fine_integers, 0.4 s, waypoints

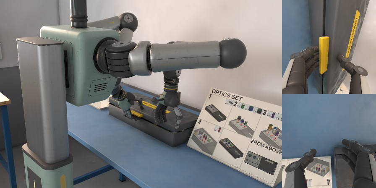R 333 -235 153, -1 0 -100, 6 100 0, 69, tips 0 -44 145, 23 43 147, 0 43 147, -23 43 147. L 421 46 99, 70 -6 -71, 71 -6 70, 42, tips 0 31 145, 23 -29 147, 0 -29 147, -23 -29 147. Base. Camera -569 -976 647, 67 68 -30, 72 -70 2
33270,-23529,15251,-1006,-31329,-14,6899,0,-4417,14507,2303,4284,14665,0,4252,14664,-2303,4265,14656,42064,4627,9911,18251,16815,6850,4181,0,3089,14512,2303,-2892,14679,0,-2862,14667,-2303,-2877,14656,0,0,0

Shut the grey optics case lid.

33240,-23544,15253,-1002,-31329,-14,7011,0,-4502,14503,2303,4257,14663,0,4287,14666,-2303,4300,14658,42032,4635,9091,18266,16826,6838,4308,0,3078,14512,2303,-2923,14677,0,-2911,14666,-2303,-2919,14671,-7,-9,2
